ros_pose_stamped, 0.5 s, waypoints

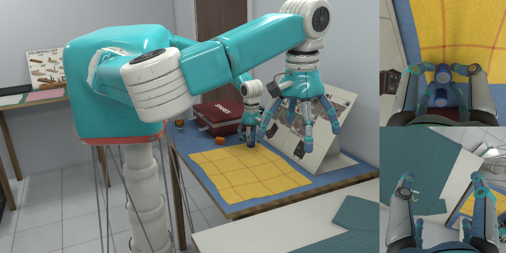R 438 -416 344, 0 0 -100, 0 100 0, 126, tips 0 -73 123, 72 0 123, 0 72 123, -72 0 123. L 417 230 32, -1 0 -100, -38 -93 1, 43, tips 0 29 123, 28 0 123, 0 -28 123, -29 0 123. Base. Camera 275 -1046 620, -8 92 -37, 100 5 -7
right_pose: {position: {x: 0.4380, y: -0.4163, z: 0.3438}, orientation: {x: 0.000, y: -1.000, z: 0.001, w: 0.001}}
right_gripper: {position: 0.1261}
right_thumb: {thumb_x: 0.0000, thumb_y: -0.0726, thumb_z: 0.1232}
right_index: {index_x: 0.0724, index_y: 0.0000, index_z: 0.1233}
right_middle: {middle_x: 0.0000, middle_y: 0.0724, middle_z: 0.1233}
right_ring: {ring_x: -0.0724, ring_y: 0.0000, ring_z: 0.1233}
left_pose: {position: {x: 0.4171, y: 0.2301, z: 0.0321}, orientation: {x: 0.981, y: -0.192, z: -0.007, w: 0.003}}
left_gripper: {position: 0.0433}
left_thumb: {thumb_x: 0.0000, thumb_y: 0.0285, thumb_z: 0.1231}
left_index: {index_x: 0.0278, index_y: 0.0000, index_z: 0.1234}
left_middle: {middle_x: 0.0000, middle_y: -0.0281, middle_z: 0.1234}
left_ring: {ring_x: -0.0288, ring_y: 0.0000, ring_z: 0.1231}
base: {forward: 0.0000, left: 0.0000, turn_left: 0.000}

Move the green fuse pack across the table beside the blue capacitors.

left_pose: {position: {x: 0.4165, y: 0.2304, z: 0.0407}, orientation: {x: 0.981, y: -0.192, z: -0.007, w: 0.003}}
left_gripper: {position: 0.0495}
left_thumb: {thumb_x: 0.0000, thumb_y: 0.0314, thumb_z: 0.1230}
left_index: {index_x: 0.0315, index_y: 0.0000, index_z: 0.1235}
left_middle: {middle_x: 0.0000, middle_y: -0.0316, middle_z: 0.1234}
left_ring: {ring_x: -0.0314, ring_y: 0.0000, ring_z: 0.1230}
